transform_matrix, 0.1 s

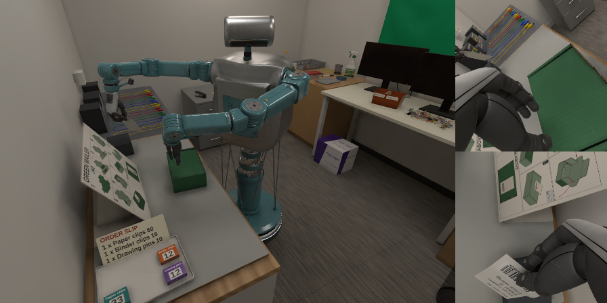R 471 -448 1018, -46 -12 -88, 86 20 -48, 0, tips 15 39 124, 22 49 125, 4 50 125. L 527 -68 951, -1 0 -100, 48 88 0, 36, tips 15 -21 124, 21 -72 125, 4 -73 125. Base. Camera 1080 555 1493, -70 -47 -54, -55 84 -1
right matrix: -0.232 0.857 -0.460 0.471 0.973 0.198 -0.123 -0.448 -0.014 -0.475 -0.880 1.018; gripper: 0.000; thumb: 0.015 0.039 0.124; index: 0.022 0.049 0.125; middle: 0.004 0.050 0.125
left matrix: -0.878 0.479 -0.005 0.527 0.479 0.878 -0.002 -0.068 0.003 -0.005 -1.000 0.951; gripper: 0.036; thumb: 0.015 -0.021 0.124; index: 0.021 -0.072 0.125; middle: 0.004 -0.073 0.125
base: 0.000 0.000 0.000

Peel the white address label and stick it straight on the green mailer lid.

right matrix: -0.390 0.797 -0.462 0.465 0.921 0.330 -0.209 -0.426 -0.014 -0.507 -0.862 1.018; thumb: 0.017 0.055 0.118; index: 0.020 0.038 0.121; middle: 0.004 0.046 0.123
left matrix: -0.878 0.479 -0.005 0.527 0.479 0.878 -0.002 -0.068 0.003 -0.005 -1.000 0.950; thumb: 0.015 -0.021 0.125
